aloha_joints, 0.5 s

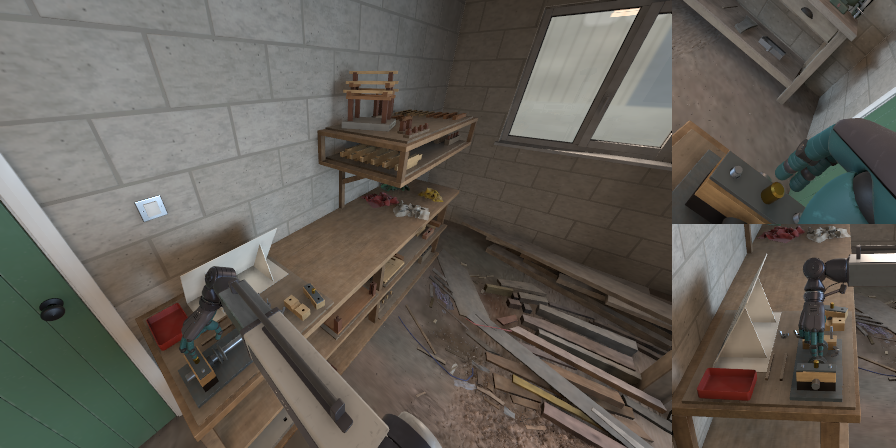R joints -5 87 138 37 -90 -95, 632 162 953, 0 0 -100, -15 99 0, 62, tips 15 9 122, 24 86 123, 6 86 123, -8 31 78, -18 33 70. Torso joints 683. Base. Camera 24 116 1684, 66 -53 -53, -62 -78 0
[-0.088, 1.524, 0.138, 0.641, -1.575, -1.651, 0.67, 0.015, 0.009, 0.122, 0.024, 0.086, 0.123, 0.006, 0.086, 0.123, -0.008, 0.031, 0.078, -0.018, 0.033, 0.070, 0.683, 0.000, 0.000, 0.000]

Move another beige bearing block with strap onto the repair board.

[-0.161, 1.461, 0.145, 0.654, -1.493, -1.653, 0.67, 0.015, 0.008, 0.122, 0.024, 0.086, 0.123, 0.006, 0.087, 0.123, -0.008, 0.031, 0.078, -0.018, 0.033, 0.071, 0.683, 0.000, 0.000, 0.000]
